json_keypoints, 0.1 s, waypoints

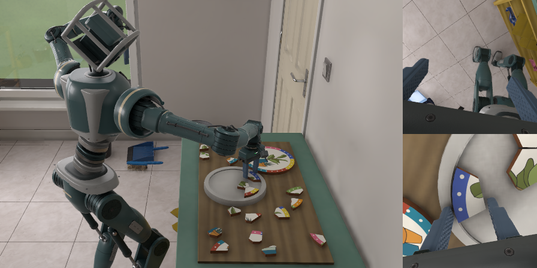R 444 -422 51, 0 -1 -100, -100 6 0, 48. L 329 301 399, 0 -1 -100, 0 -100 1, 110. Base. Camera -791 -1342 1033, 63 62 -47, 70 -71 1
{"right": {"points": [444.7, -420.9, 170.6, 478.6, -424.0, 50.5, 410.4, -419.6, 50.7]}, "left": {"points": [328.8, 301.7, 518.8, 329.0, 235.8, 399.3, 329.1, 365.8, 398.2]}, "base": [0.0, 0.0, 0.000]}

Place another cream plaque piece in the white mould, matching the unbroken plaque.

{"right": {"points": [444.6, -421.1, 171.0, 478.5, -424.0, 50.9, 410.2, -420.1, 51.0]}, "left": {"points": [328.8, 300.4, 518.1, 328.9, 235.4, 398.1, 328.9, 365.4, 398.1]}, "base": [-0.1, 0.0, 0.000]}
